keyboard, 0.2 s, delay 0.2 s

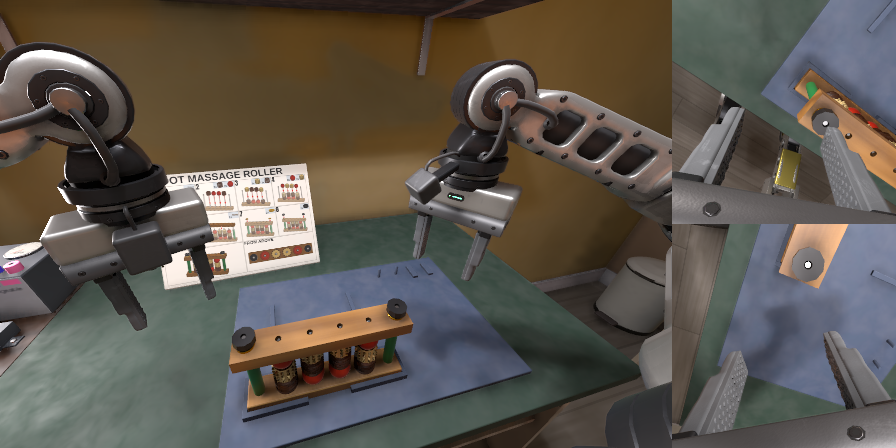R 155 224 278, 0 100 0, -75 0 66, 60. L -186 220 198, 0 100 0, 80 0 60, 60. Base. Camera 1218, 0 51 86, 100 0 0

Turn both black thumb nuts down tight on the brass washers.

esc
